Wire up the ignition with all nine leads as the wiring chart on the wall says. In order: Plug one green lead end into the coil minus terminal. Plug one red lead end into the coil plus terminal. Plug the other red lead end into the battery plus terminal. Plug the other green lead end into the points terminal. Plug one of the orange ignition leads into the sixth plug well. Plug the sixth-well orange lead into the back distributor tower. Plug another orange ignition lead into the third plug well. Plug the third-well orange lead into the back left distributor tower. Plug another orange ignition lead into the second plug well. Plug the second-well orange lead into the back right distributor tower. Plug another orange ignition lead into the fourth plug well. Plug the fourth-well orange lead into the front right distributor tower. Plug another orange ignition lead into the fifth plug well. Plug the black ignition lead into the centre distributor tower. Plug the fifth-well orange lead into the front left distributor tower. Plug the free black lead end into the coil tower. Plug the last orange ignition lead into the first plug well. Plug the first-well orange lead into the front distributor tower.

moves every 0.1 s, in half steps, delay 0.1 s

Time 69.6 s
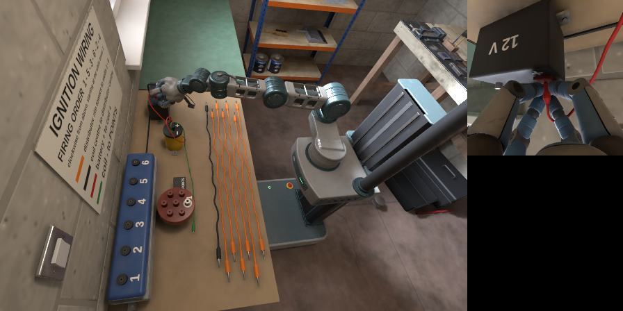C556 R439689444425562523438445444010t500485660i519500660m500514659r489500658e559651427

R501500498t500489496i505500496m500512498r484500499
R502494501t500492498m500510499r494500500
R502494501501500503500t500494500i505500499m500508500r501500500
R498496499500500509500t500502499i493500497m500493497r510500496
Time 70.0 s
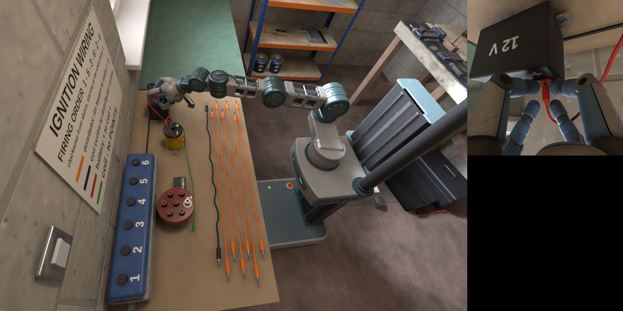C556 R439689444426563523437447444032t500474655i523500656m500524656r474500657e559651427

R501494498502500514500t500513496i479500491m500478491r522500489
R500492500504502515500t500520492i470500484m500469484r529500482
R501496503504502515500i477500487m500477487r522500487
R500494504502502514500t500509496
